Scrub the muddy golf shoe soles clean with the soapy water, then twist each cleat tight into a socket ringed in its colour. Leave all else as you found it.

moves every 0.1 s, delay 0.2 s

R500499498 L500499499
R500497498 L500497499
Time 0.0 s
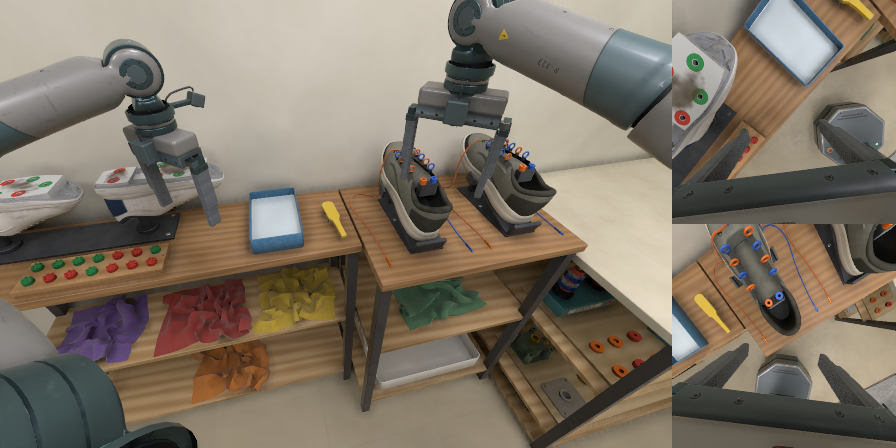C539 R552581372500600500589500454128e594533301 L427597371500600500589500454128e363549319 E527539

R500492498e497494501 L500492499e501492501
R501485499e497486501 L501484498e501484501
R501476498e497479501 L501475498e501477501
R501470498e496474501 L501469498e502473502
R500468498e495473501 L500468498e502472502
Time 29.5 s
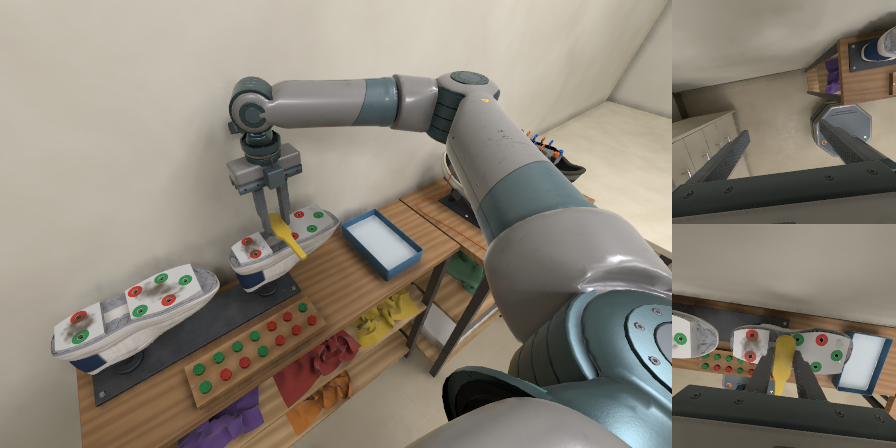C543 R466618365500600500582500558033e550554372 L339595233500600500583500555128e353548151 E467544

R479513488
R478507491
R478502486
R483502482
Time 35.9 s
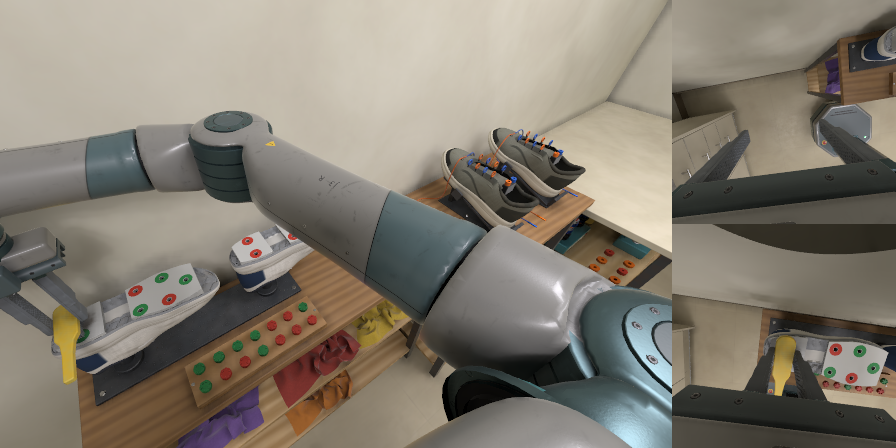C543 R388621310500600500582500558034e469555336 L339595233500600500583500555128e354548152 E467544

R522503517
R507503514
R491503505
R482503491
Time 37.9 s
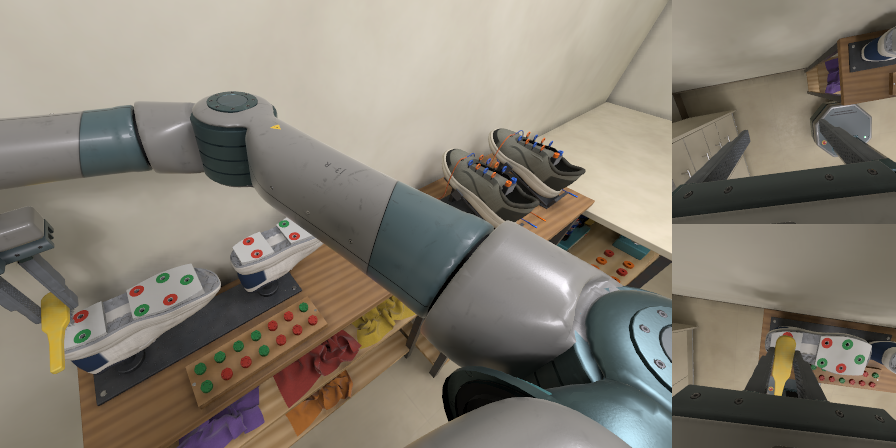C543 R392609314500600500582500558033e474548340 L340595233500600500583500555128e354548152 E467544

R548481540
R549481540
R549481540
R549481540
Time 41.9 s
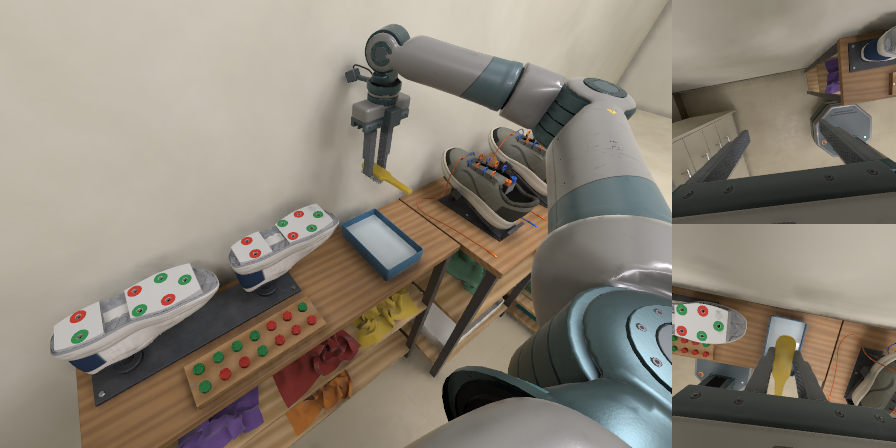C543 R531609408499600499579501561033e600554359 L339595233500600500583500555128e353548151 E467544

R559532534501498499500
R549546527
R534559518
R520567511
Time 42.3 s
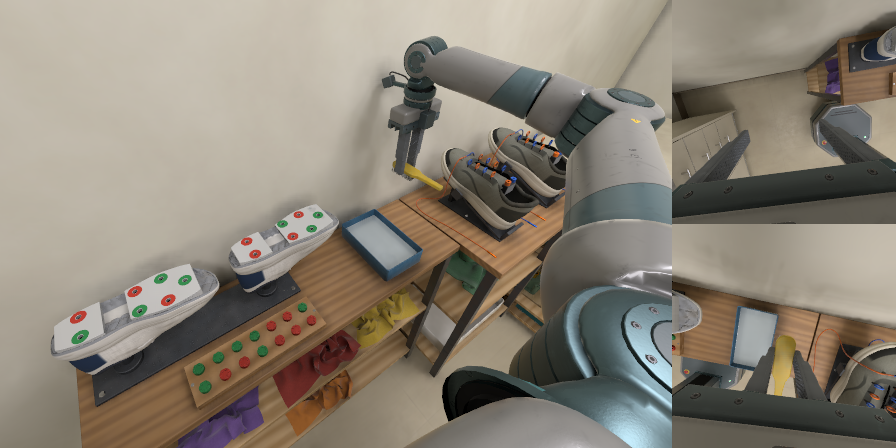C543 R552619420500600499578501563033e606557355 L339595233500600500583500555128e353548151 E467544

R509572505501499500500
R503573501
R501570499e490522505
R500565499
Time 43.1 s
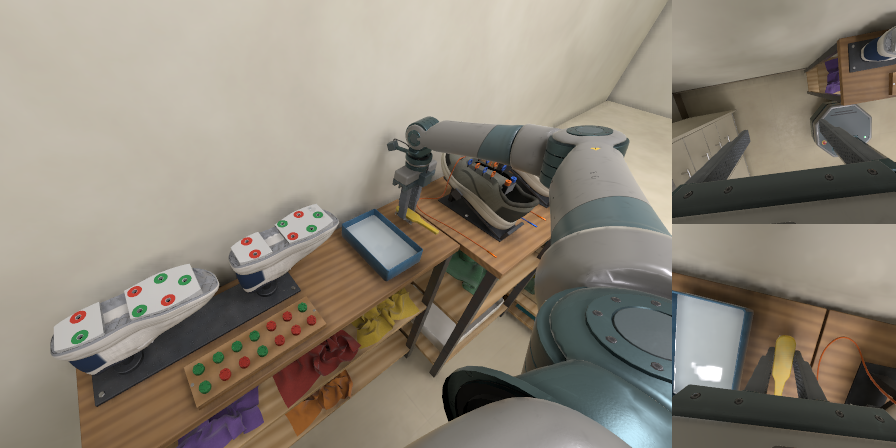C544 R557661423500600500577500564033e604569356 L339595233500600500583500555128e353548151 E467544

hold
hold
R500500499
hold
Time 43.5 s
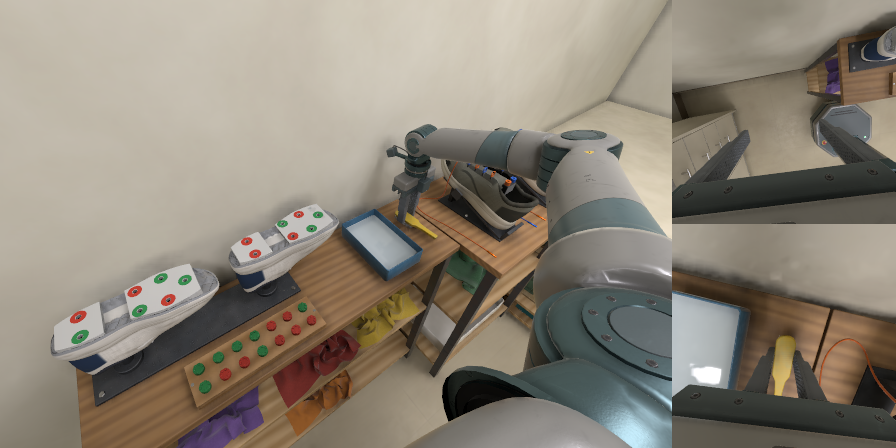C543 R557664423500600500577500564033e603571356 L339595233500600500583500555128e353548151 E467544

R500500499500500500516
hold
hold
hold
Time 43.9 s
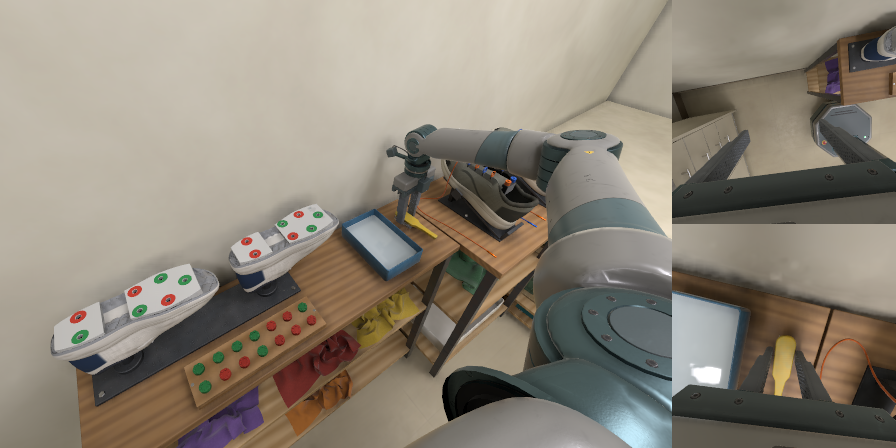C543 R557664423500600500577500564049e603571356 L339595233500600500583500555128e353548151 E467544

R500490499
R500475499500499500500
R497461496
R492453489500498500500
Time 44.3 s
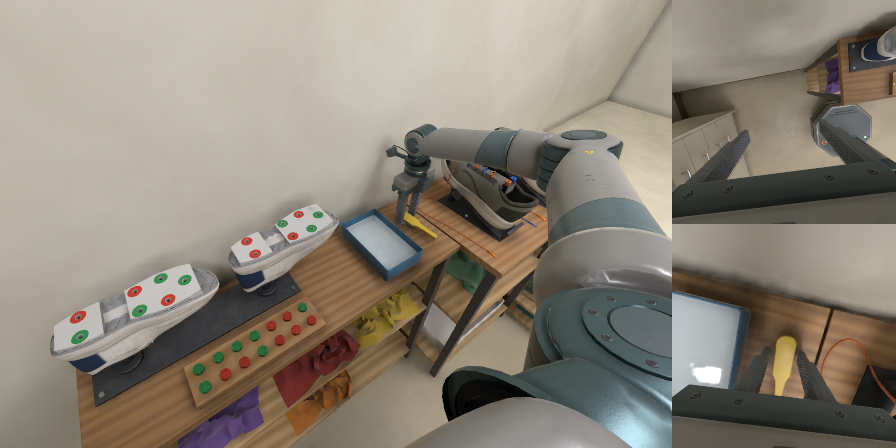C544 R557662423500600500577500564049e604570356 L339595233500600500583500555128e353548151 E467544

R481459476500497500500
R468473461500497500500e508489496
R459488449499497500500e504494498
R453496443499497500500e499497501
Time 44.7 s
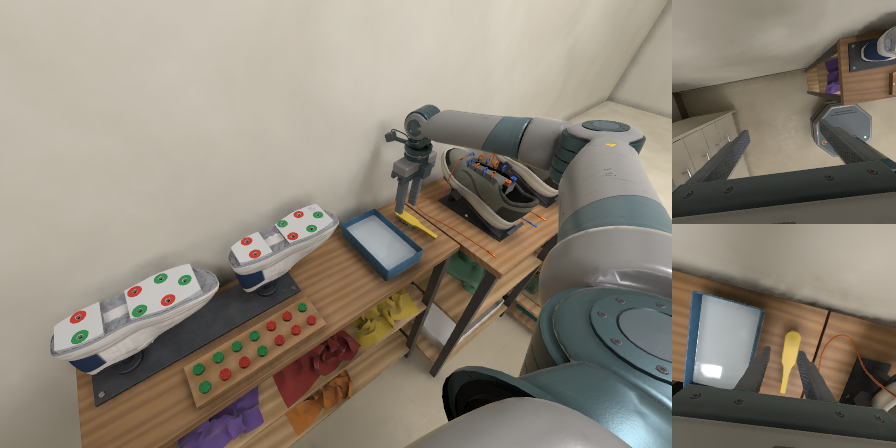C543 R551649417500600501575499566049e607566354 L339595233500600500583500555128e353548151 E467544

R451499441499496500500
R451500440499496500500
R450500440499496501500
R450500440499497501500
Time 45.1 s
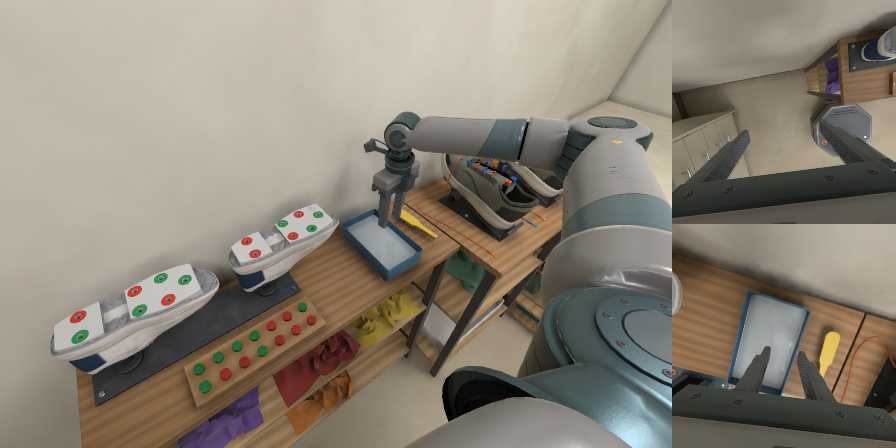C543 R535647398501600501572499569049e607565354 L339595233500600500583500555128e353548151 E467544

R451501441499497501500
R451502444499497500500e470506516
R452503447499497500500
R452504450500497500500
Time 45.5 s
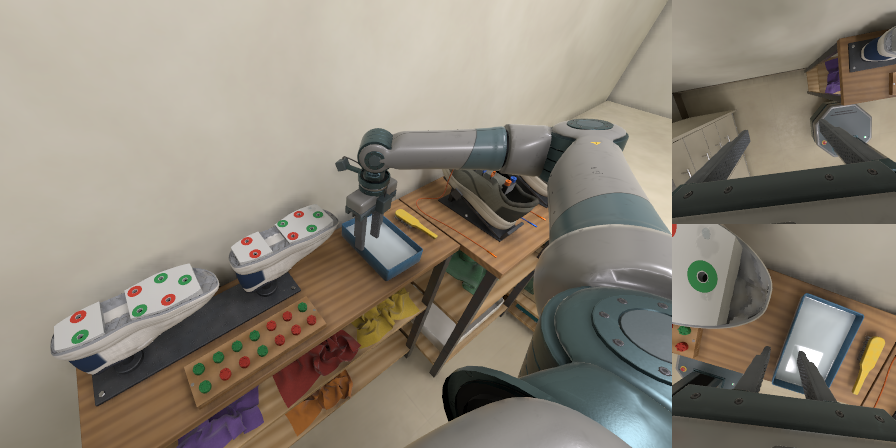C543 R520648381500600501570499571049e603567357 L339595233500600500583500555128e353548151 E467544

R452506451500497501500
R453507452499497501500
R453507454499497501500e449513515
R454507455499497500500
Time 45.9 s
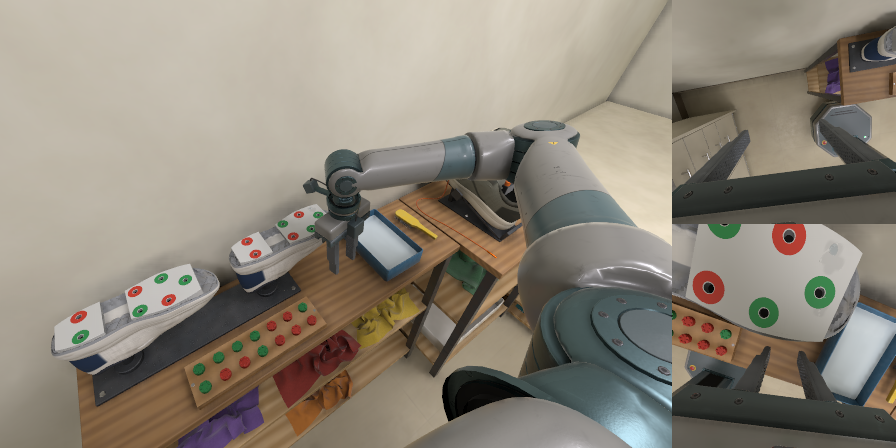C543 R504650364500600501568499574049e590570363 L339595233500600500583500555128e353548151 E467544

R456506458500497500500
R461506462
R472504471500498501500
R485502483
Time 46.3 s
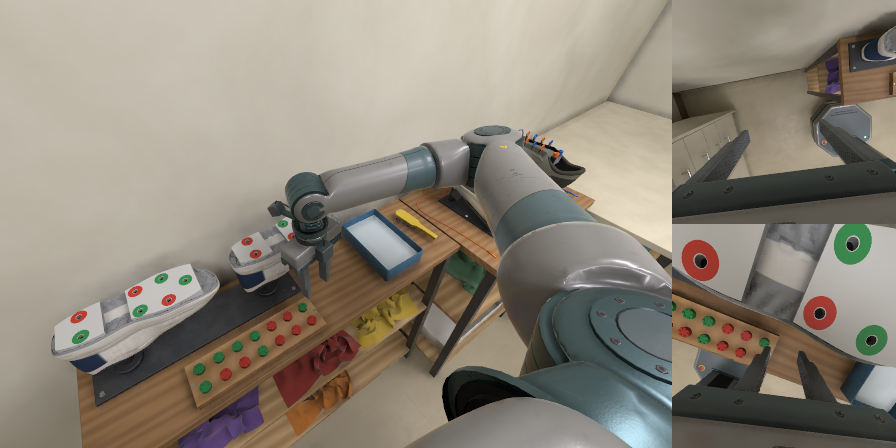C543 R487653347501600500565499576049e568576368 L339595233500600500583500555128e354548151 E467544

hold
hold
hold
hold
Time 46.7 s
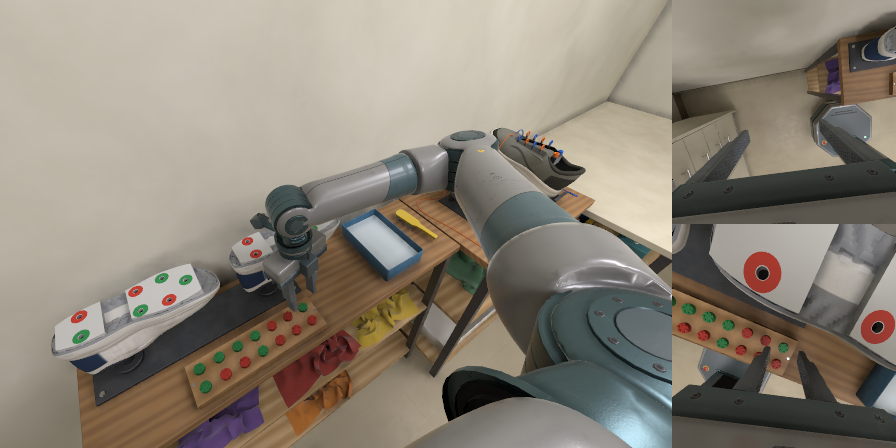C543 R483653343500600500564500577049e563578369 L339595233500600500583500555128e353548151 E467544

hold
hold
hold
R501500501
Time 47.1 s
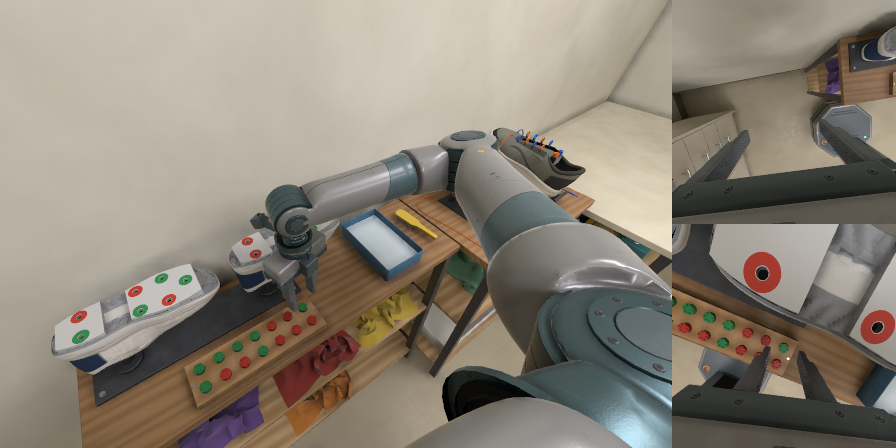C543 R483653343500600500564500577049e563578369 L339595233500600500583500555128e354548151 E467544

hold
hold
hold
R501499499
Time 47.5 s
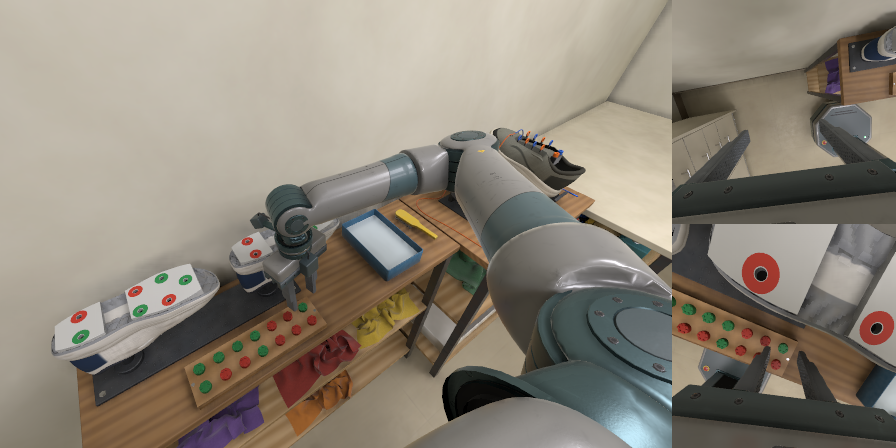C543 R482653344500600500564500577049e563578369 L339595233500600500583500555128e353548151 E467544

hold
R501499499500500500480
R501499500
hold
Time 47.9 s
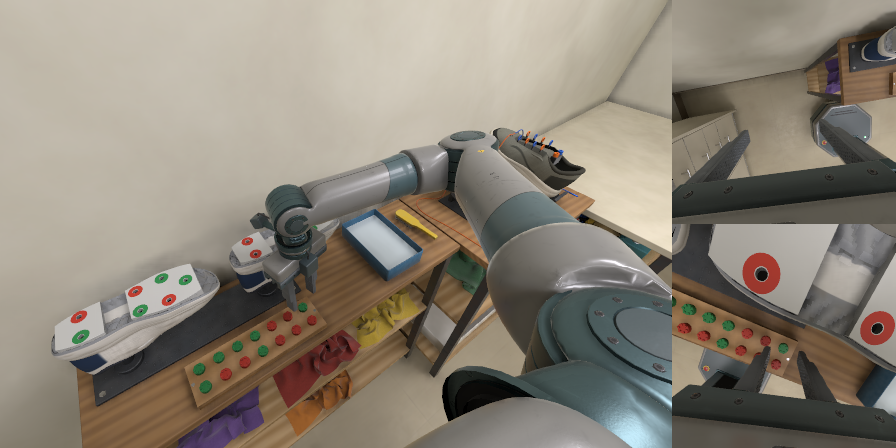C543 R482653343500600500564500577038e563578369 L339595233500600500583500555128e354548151 E467544

hold
R501501500
R501510500
R501520499
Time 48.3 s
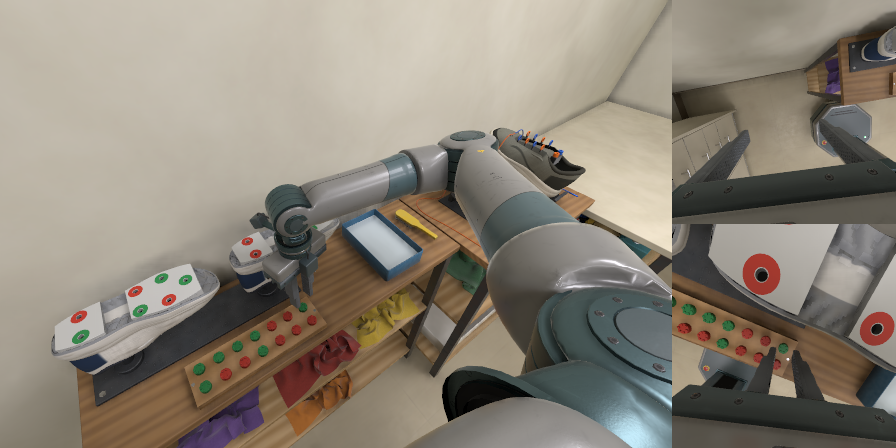C543 R482653344500600500564500577029e563578369 L339595233500600500583500555128e354548151 E467544

R502526499
R502526499
R501517500
R501509499
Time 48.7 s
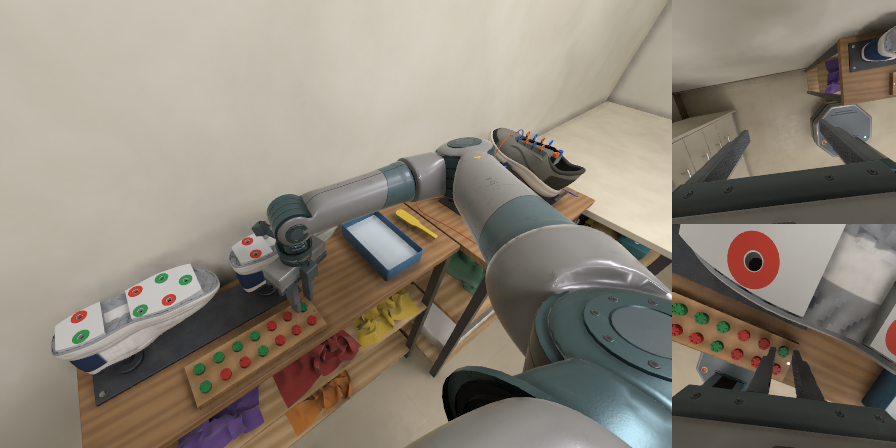C543 R482660343500600500564500577029e563581368 L339595233500600500583500555128e354548151 E467544

hold
hold
R501499500
hold
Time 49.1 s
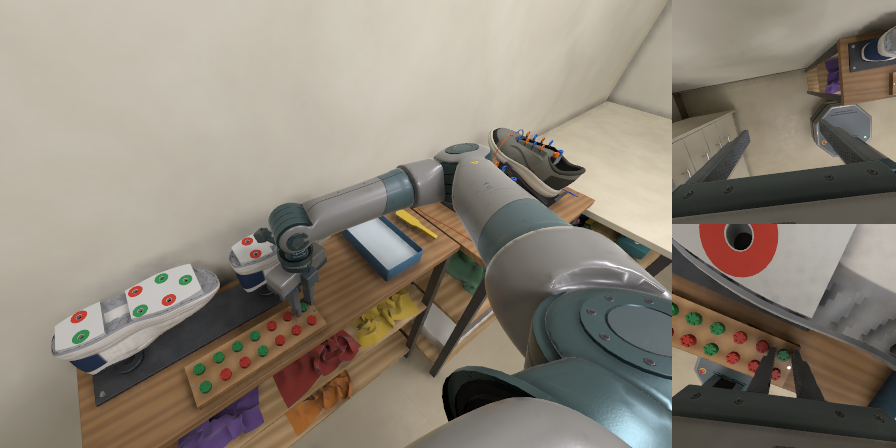C543 R482663343500600500564500577029e563584367 L339595233500600500583500555128e354548151 E467544

R501499500500500500470
hold
hold
hold
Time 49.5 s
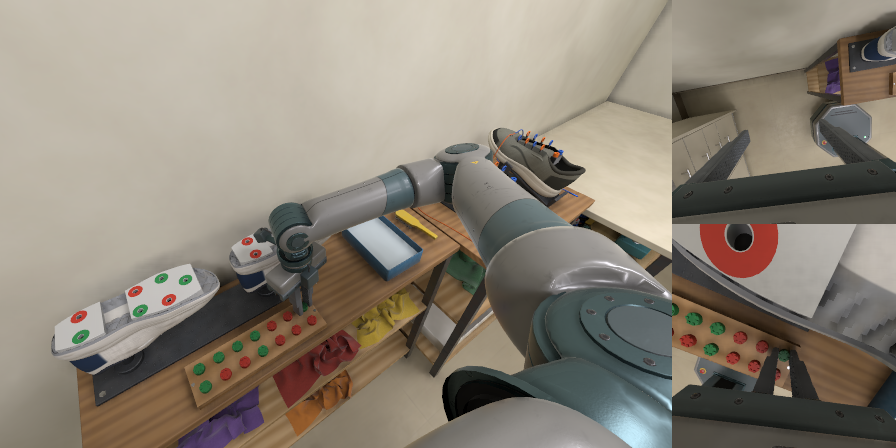C543 R482663343500600500564500577020e563584367 L339595233500600500583500555128e354548151 E467544

R501491500e499493502
R502475500e500484504
R505457503500496500500e504472506
R510445508500490500500
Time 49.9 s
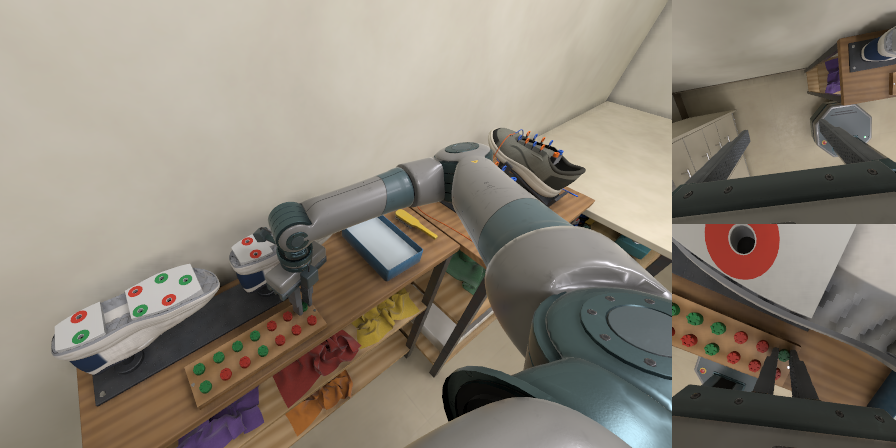C543 R482662343500600500564500577020e563583368 L339595233500600500583500555128e354548151 E467544

R517437514499482500500
R523433519499476500500
R526431523499471500500
R526431527500469499500
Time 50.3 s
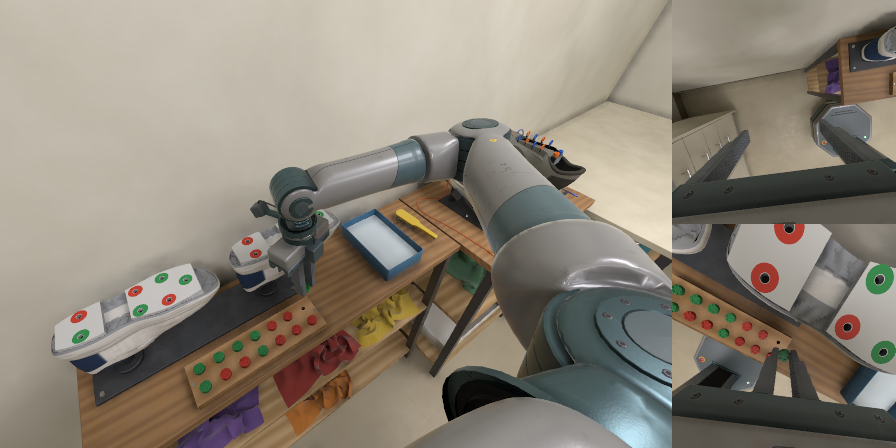C543 R486643347500600500553500585020e567572369 L339595233500600500583500555128e354548151 E467544

R521441537500467499500
R512457551500467499500
R503474564500467500500
R496487573501468500500e493493503
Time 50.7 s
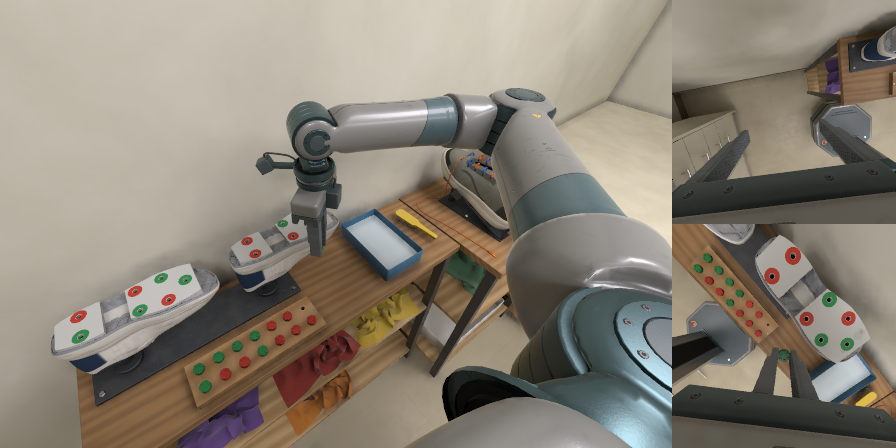C543 R493620360500600499515501599020e578558368 L339595233500600500583500555128e353548152 E467544

R494499567501473500500e489497503
R496512550502480500500
R498517529502488500500
R500514513
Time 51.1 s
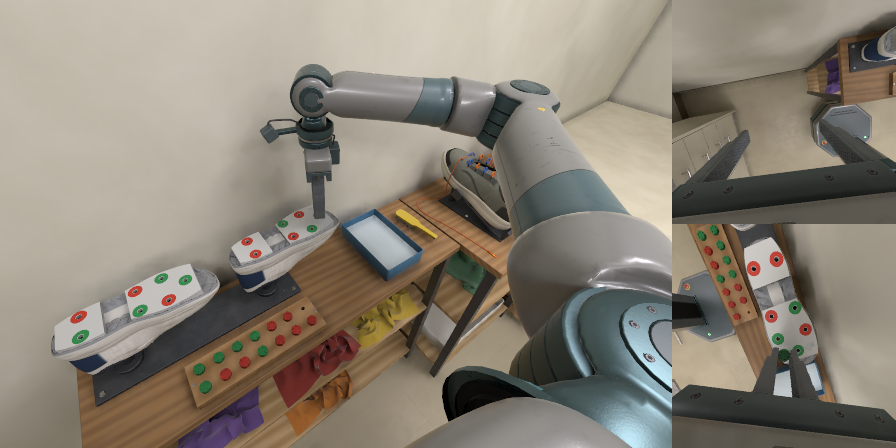C544 R492618381500600498482502598020e576557368 L339595233500600500583500555128e353548151 E467544

hold
hold
hold
hold
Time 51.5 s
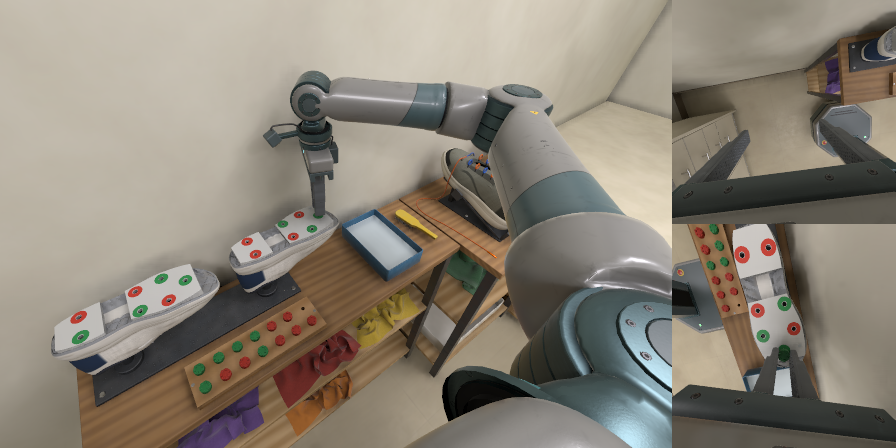C543 R491622385500600500477500597020e575558369 L339595233500600500583500555128e353548151 E467544

R500502499
R500504499
R500506499
R500506500
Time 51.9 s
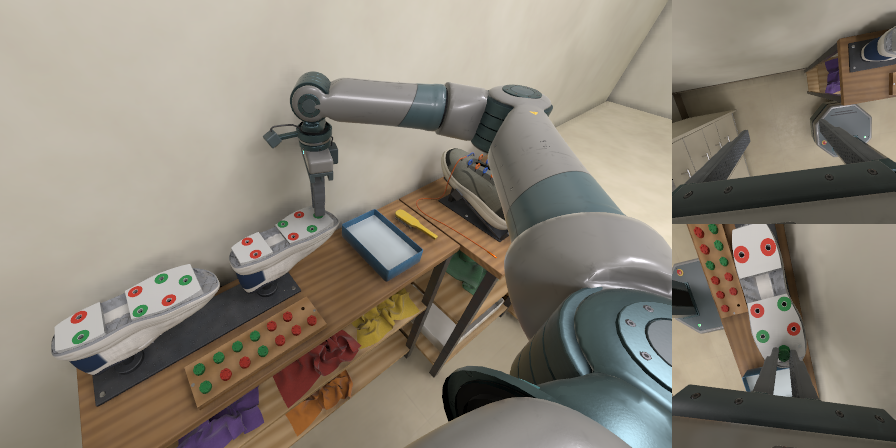C543 R491623385500600500477500597020e575559369 L339595233500600500583500555128e353548151 E467544

R500505500
R501503500500504501500
R501502500500522501500
R501501500500543501500
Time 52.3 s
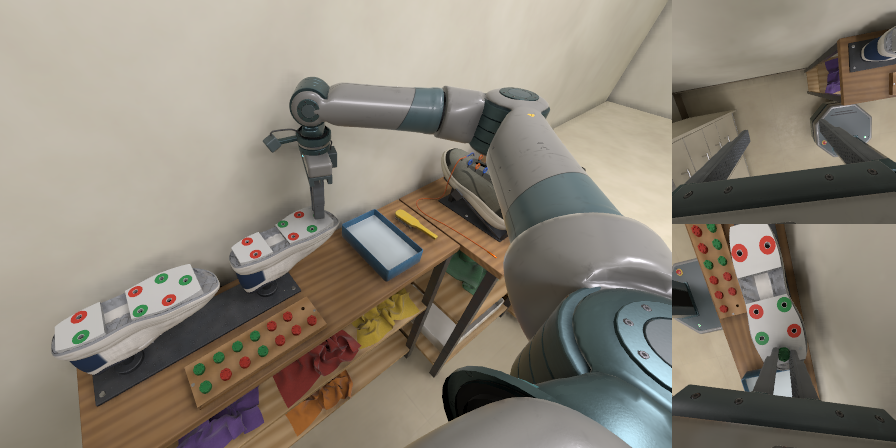C543 R491624385500600500478500598020e575560369 L339595233500600500583500555128e353548151 E467544

R501501500500559500500e500502500
R501501500500565500500
R501501500500567500500
R501501500500568500500e500501500
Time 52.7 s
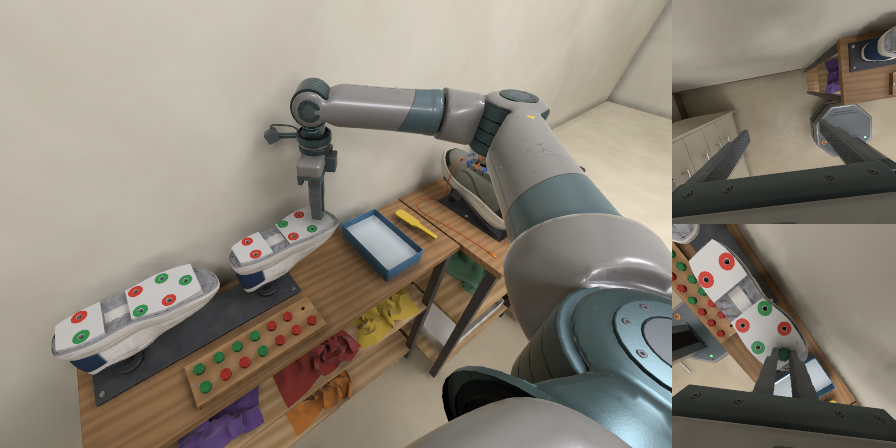C543 R491625385500600500535500594020e575560369 L339595233500600500583500555128e353548151 E467544

R501501500500568500500
R501501500500568500500
R501501500500568500500e499501500
R500501499500568500500
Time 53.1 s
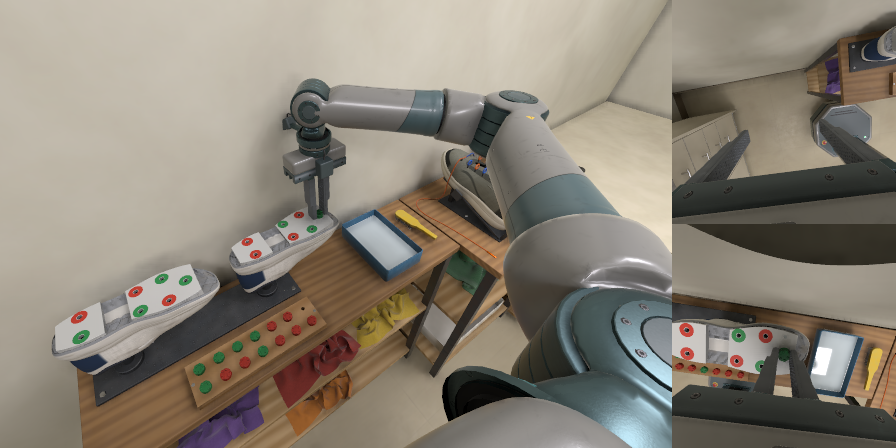C543 R491625385500600500591500542020e575561369 L339596233500600500583500555128e353548151 E467544

R500500500500568500500
R500500500500564500500
R500500500500546500500e497500501
R500500499
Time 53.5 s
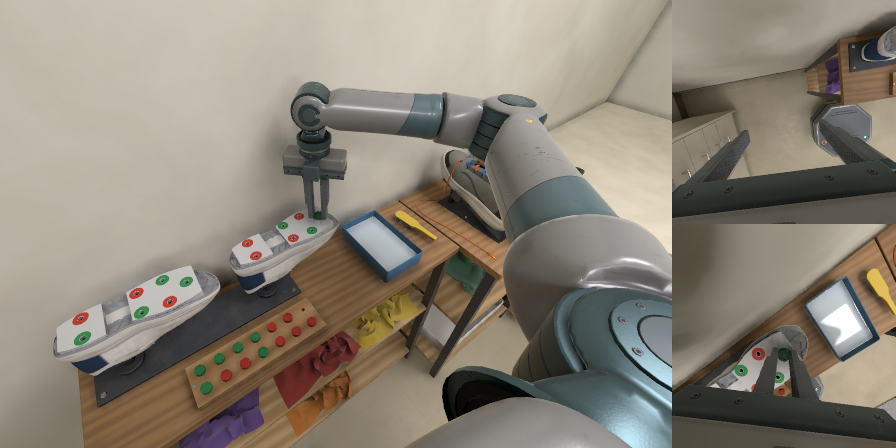C543 R491626385500600500594500465021e574562369 L339597233500600500583500555128e353549151 E467544

hold
hold
hold
hold
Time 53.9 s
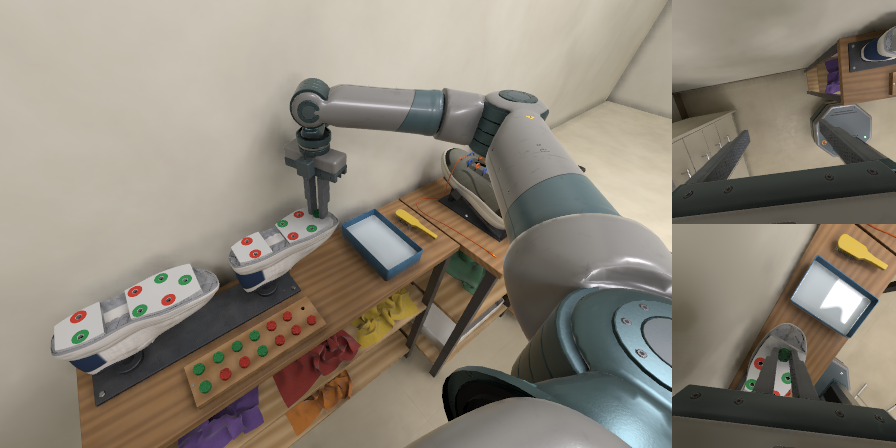C543 R491625385500600500584500446020e574560369 L339595233500600500583500555128e353548151 E467544

R501499499500500500500
hold
hold
hold
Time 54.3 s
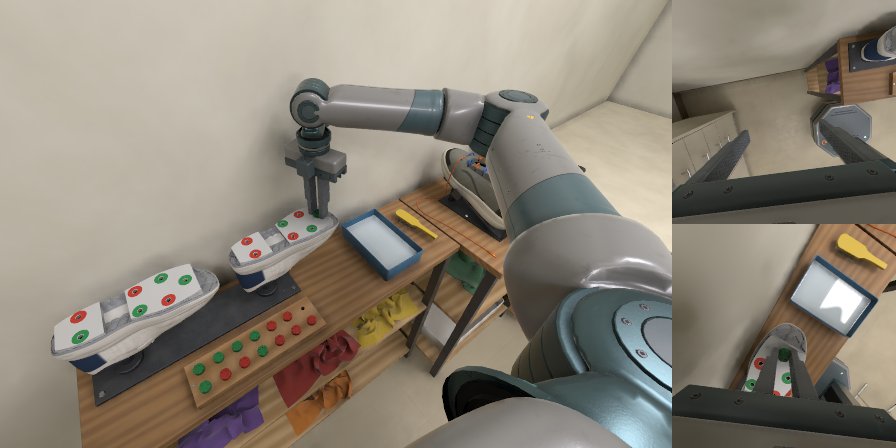C543 R491625385500600500584499446020e574560369 L339595233500600500583500555128e353548151 E467544

R501499499500500500510
hold
hold
hold
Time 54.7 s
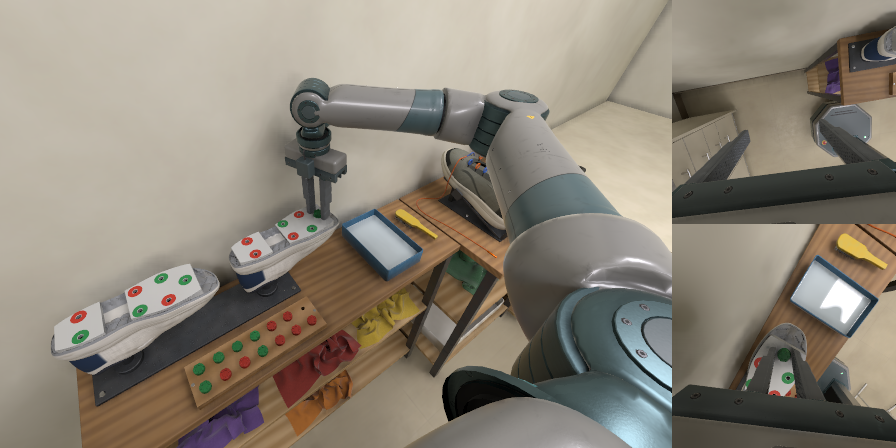C543 R491625385500600500584499446030e575560369 L339595233500600500583500555128e353548151 E467544

R501495498500498501500
R501484495500492501500
R502476485500483501500
R504481468500474500500
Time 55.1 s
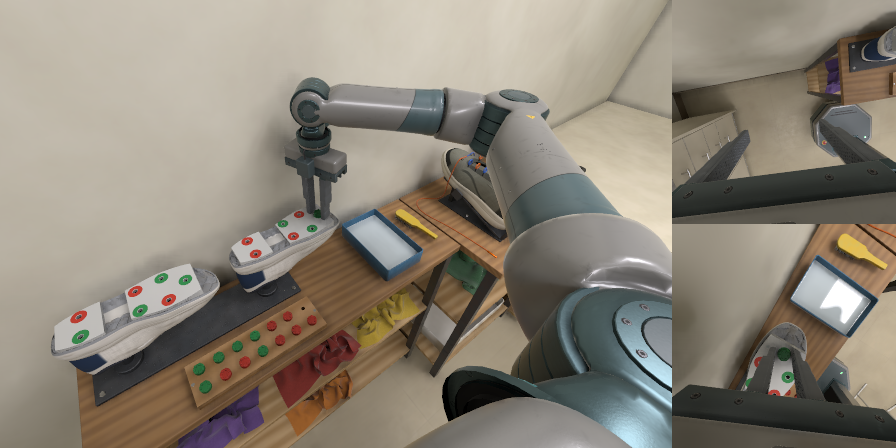C544 R491623384500600500586500448030e575560369 L339595233500600500583500555128e353548151 E467544

R507490451500468500500
R509498440500464500500
R509504438500463500500
R506513441500463500500e501504500
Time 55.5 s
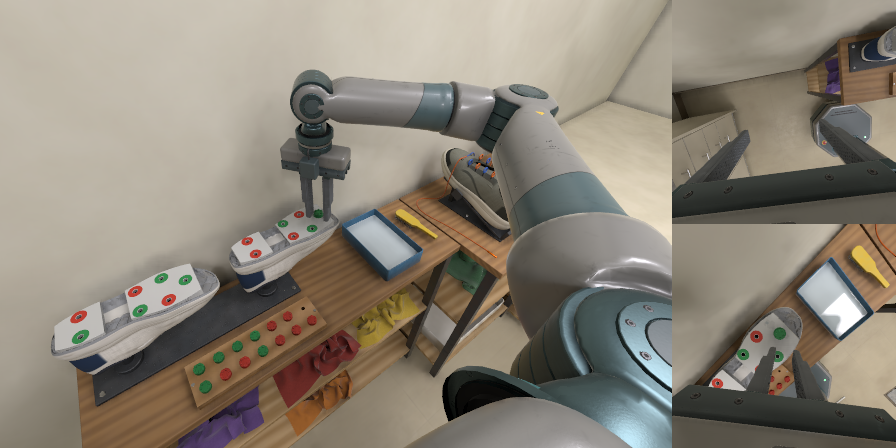C543 R492619373500600500597500474030e577558368 L339595233500600500583500555128e353548151 E467544

R502523447499463499500e494510502
R497535454499463499500e488517503
R493544460499463500500
R491551464499463500500
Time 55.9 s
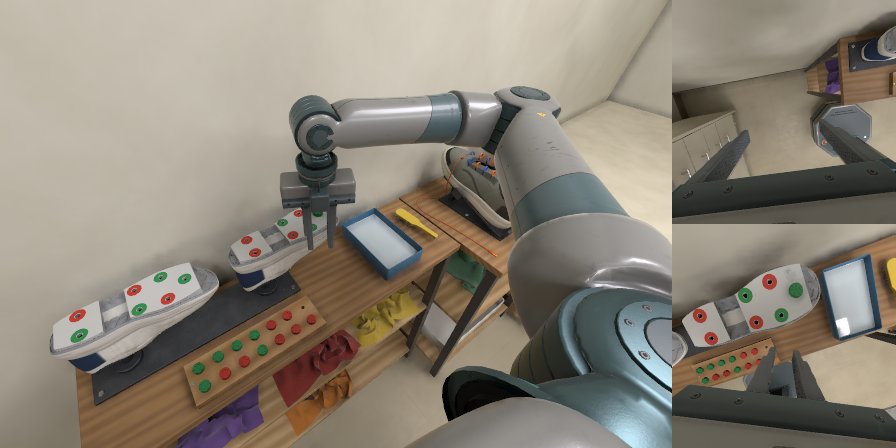C543 R493623354500600501598500518030e578559368 L339594233500600500583500555128e353548152 E467544

R491553466499464500500
R491552468500464500500
R492549472500468500500
R494547479500477501500
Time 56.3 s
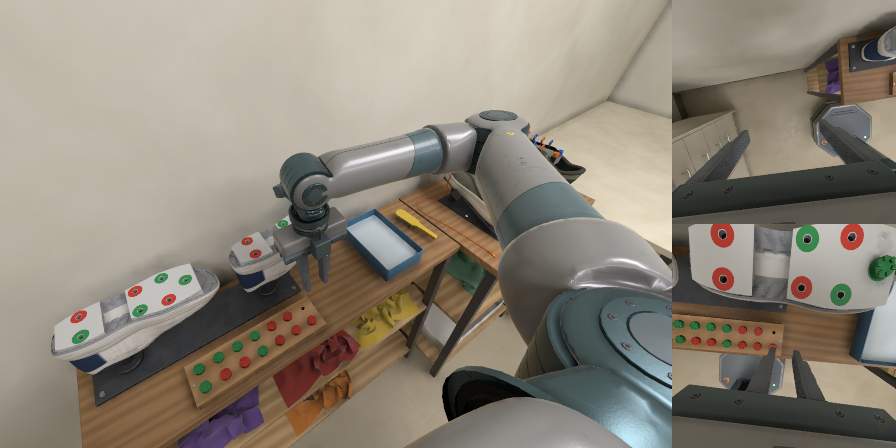C543 R490643341501600500579500562030e570571369 L339595233500600500583500555128e353548151 E467544

R497544487500488501500e492523497
R500539494e496520496
R501530498
R501518499
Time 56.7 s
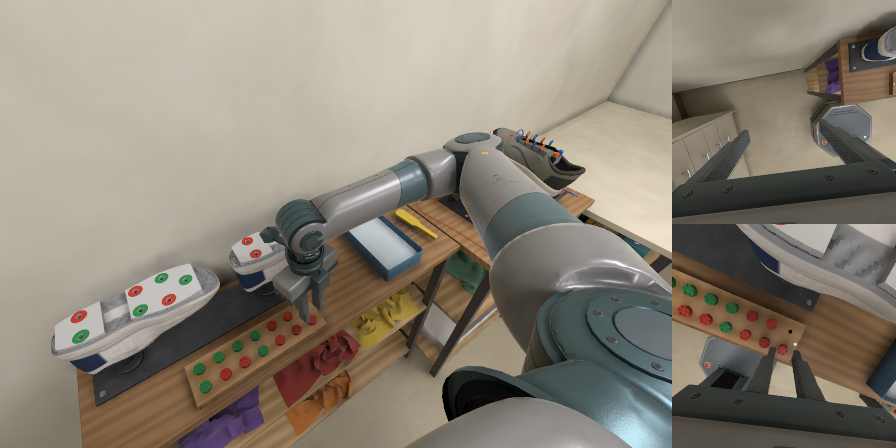C543 R488658335500600500564500577030e566580368 L339595233500600500583500555128e354548151 E467544

R501508500500500500500
R501502499
hold
hold
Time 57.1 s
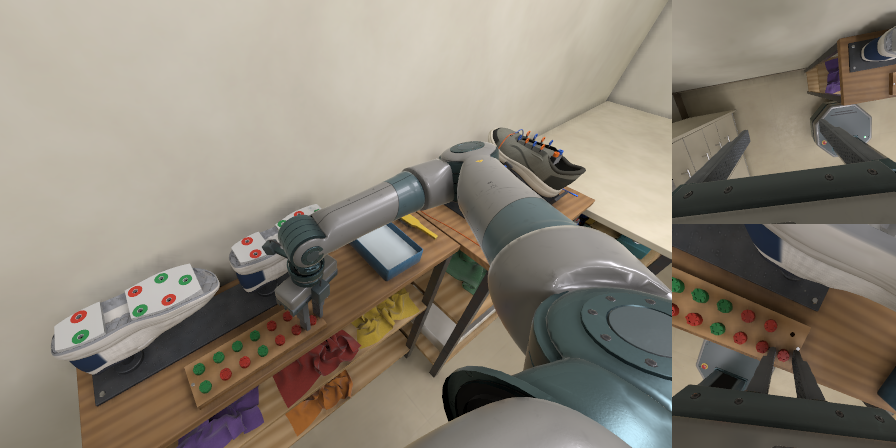C543 R488663335500600500564500577030e565583367 L339595233500600500583500555128e353548151 E467544

R501499500500500500469
hold
hold
hold
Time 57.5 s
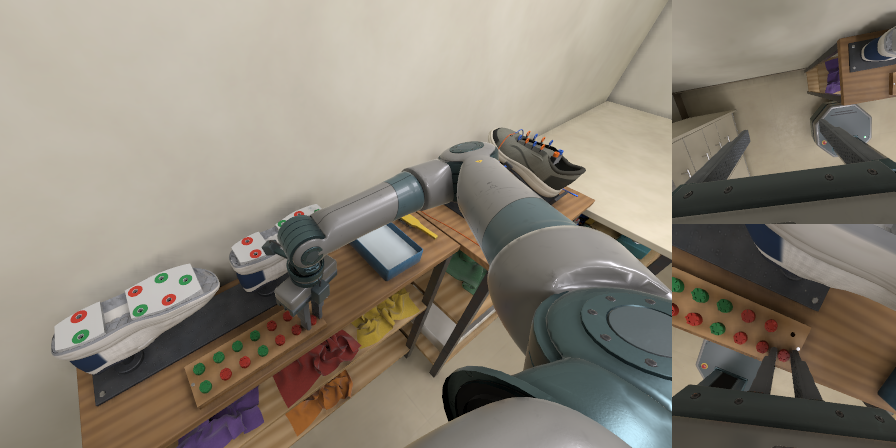C543 R488663335500600500564500577020e565583367 L339595233500600500583500555128e353548151 E467544

R501498500
R501487500
R501473500
R502457504
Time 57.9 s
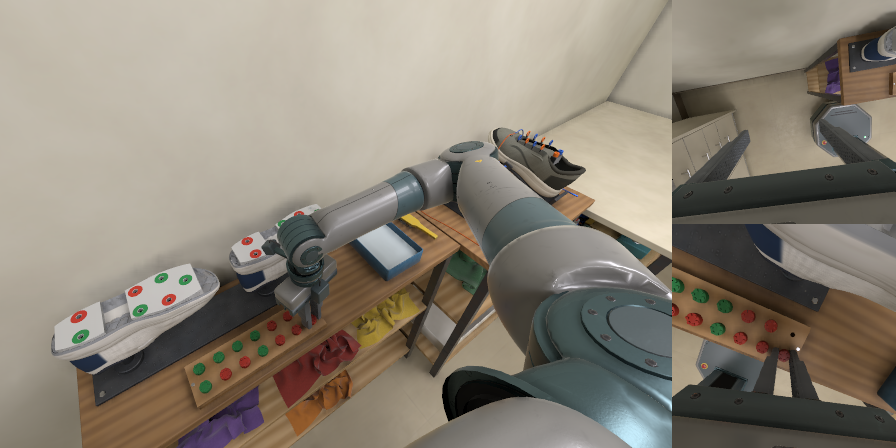C543 R488662335500600500564500577020e565582367 L339595233500600500583500555128e353548151 E467544

R502446511500499500500
R503439519500497500500
R504436525500496500500
R504435529500496500500e511460502
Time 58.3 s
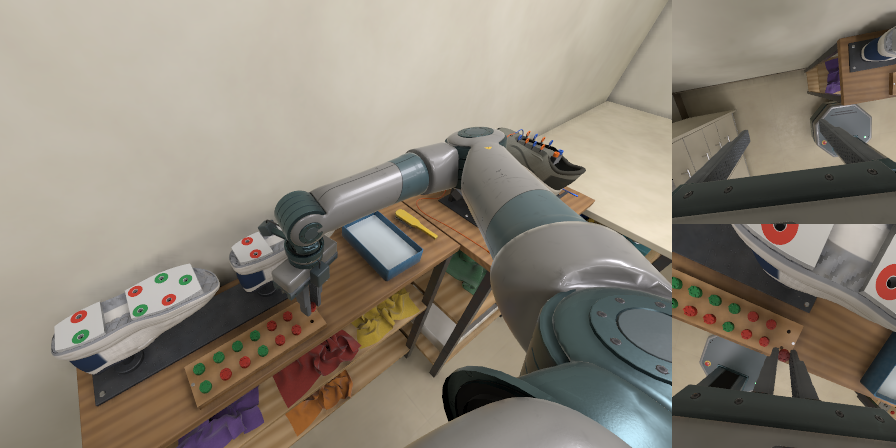C543 R488646338500600500563500577020e567573369 L339595233500600500583500555128e353548151 E467544

R504436531500496500500e511460501
R500443538500497500500e508464501
R495454548500496500500
R489470557500496500500
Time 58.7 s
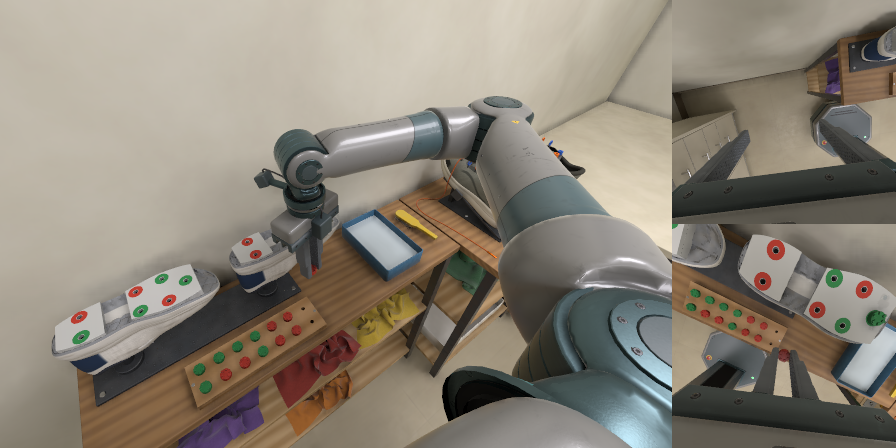C543 R489627347500600500560500580020e571563370 L339595233500600500583500555128e353548151 E467544

R484484564500496500500
R482494567501496500500
R481498568501497500500
R484507555502497500500
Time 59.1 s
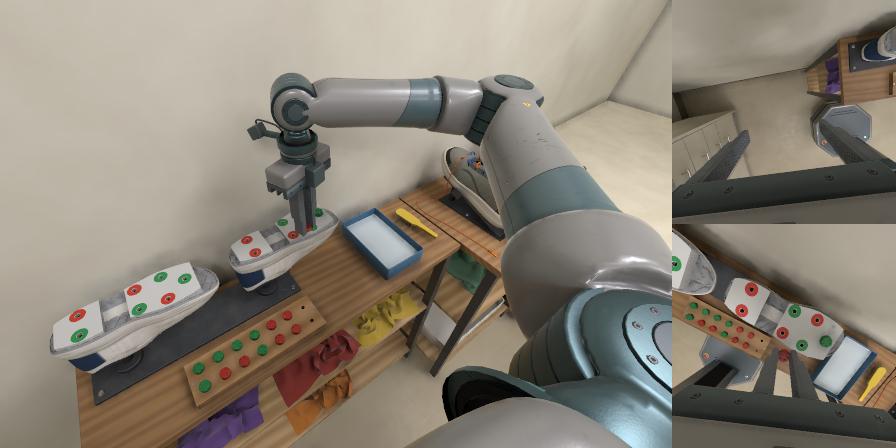C543 R484616369500600499556501583020e569555370 L339594233500600500583500555128e353548151 E467544

R490516538
R495518520
hold
hold
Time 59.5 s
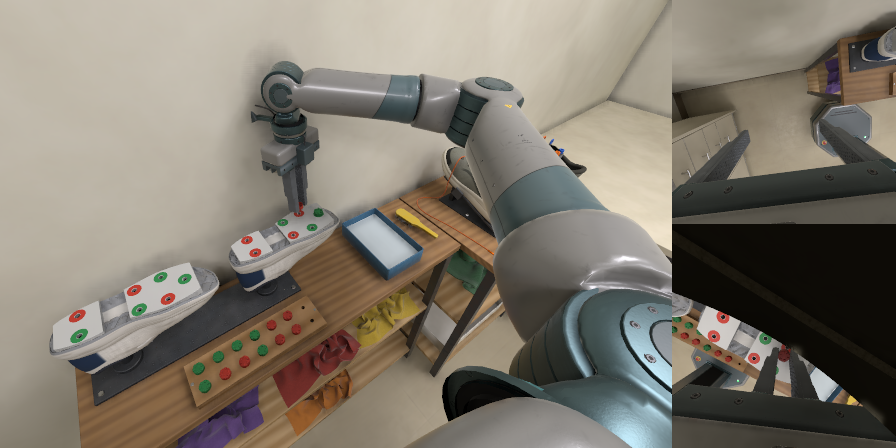C544 R480619384501600500553500584020e563557371 L339594233500600500583500555128e354548151 E467544

hold
hold
R501503499e499500500
R501505499e499501500
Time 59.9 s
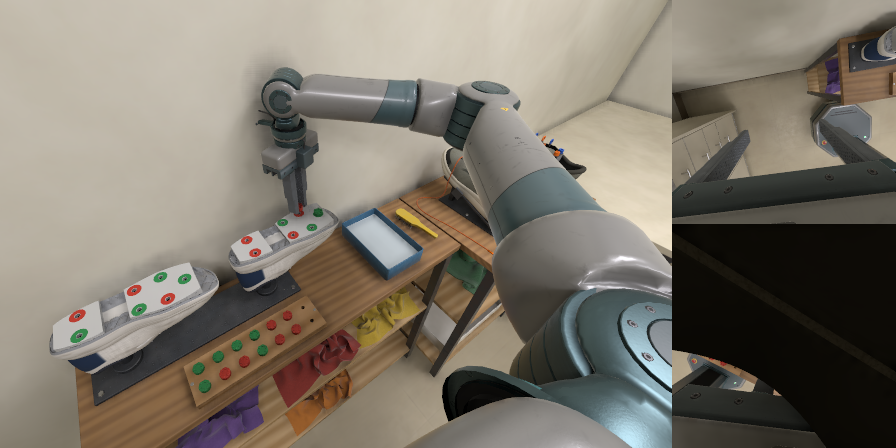C543 R479621385500600500553500585020e563558371 L339594233500600500583500555128e353548151 E467544

R502507499e499502500
R502506499e499504500
R501505500e499503500
R501503500500503500500e499503500
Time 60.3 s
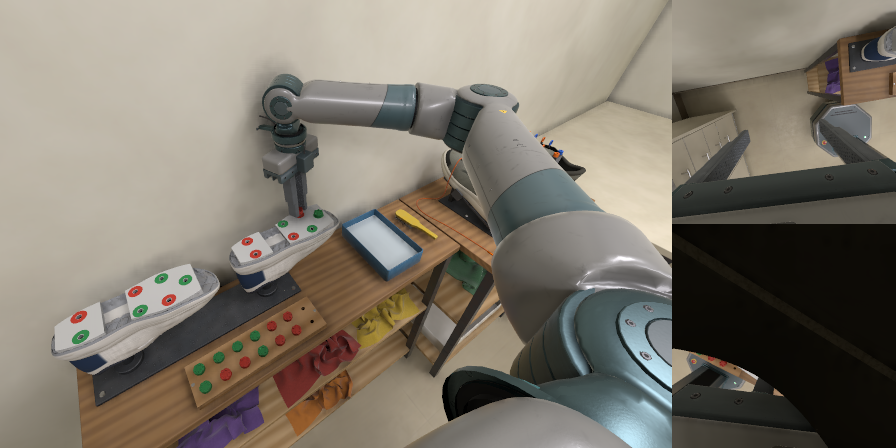C543 R479624385500600500553499585020e563559371 L339595233500600500583500555128e354548151 E467544

R501502500500522500500e499502500
R501501500500543501500
R501501500500559501500
R501501500500561500500e500500500
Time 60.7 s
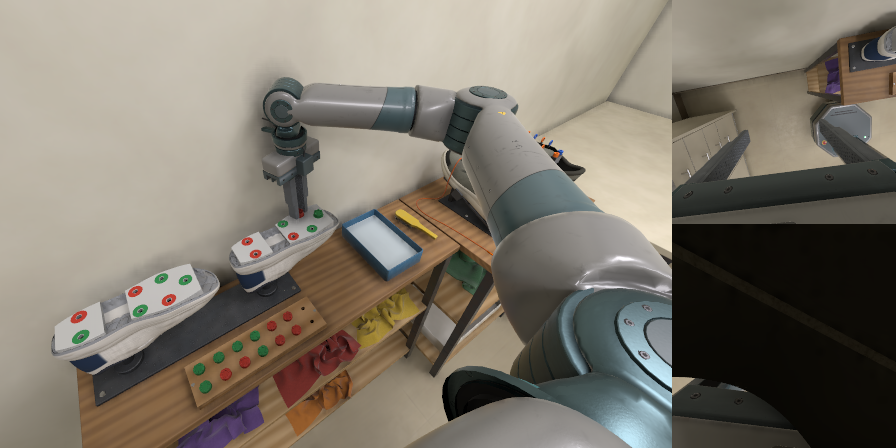C543 R479625385500600500570500572020e563560371 L339595233500600500583500555128e353548151 E467544

R501500500500545500500
R501500500500525500500
hold
hold
